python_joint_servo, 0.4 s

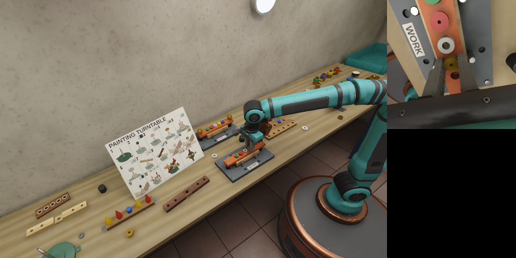R joints -104 -2 105 0 77 142, -83 553 82, 0 0 -100, 61 79 0, 20. Base. Camera -840 478 840, 69 34 -64, 36 -93 -11
arm.servo_j([-1.823, -0.035, 1.832, 0.002, 1.339, 2.484])
arm.gripper.move(0.020)
base.move(0.000, 0.000, 0.000)

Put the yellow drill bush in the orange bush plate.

arm.servo_j([-1.825, -0.033, 1.834, -0.002, 1.344, 2.486])
arm.gripper.move(0.033)
